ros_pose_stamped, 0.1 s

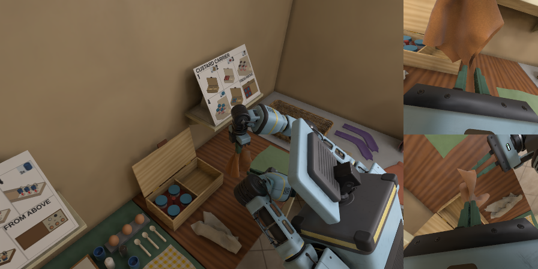R 577 -20 314, -2 -7 -100, -92 39 -1, 2. L 518 -67 165, 97 1 -24, 1 -100 0, 17. Base. Camera 132 733 1141, 51 -57 -65, -74 -67 0
right_pose: {position: {x: 0.5769, y: -0.0205, z: 0.3140}, orientation: {x: 0.551, y: -0.834, z: 0.024, w: 0.026}}
right_gripper: {position: 0.0021}
left_pose: {position: {x: 0.5177, y: -0.0674, z: 0.1652}, orientation: {x: -0.786, y: -0.003, z: -0.618, w: 0.002}}
left_gripper: {position: 0.0172}
base: {forward: 0.0000, left: 0.0000, turn_left: 0.000}

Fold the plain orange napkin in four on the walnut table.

right_gripper: {position: 0.0055}
left_pose: {position: {x: 0.5205, y: -0.0675, z: 0.1647}, orientation: {x: -0.787, y: -0.002, z: -0.618, w: 0.002}}
left_gripper: {position: 0.0132}
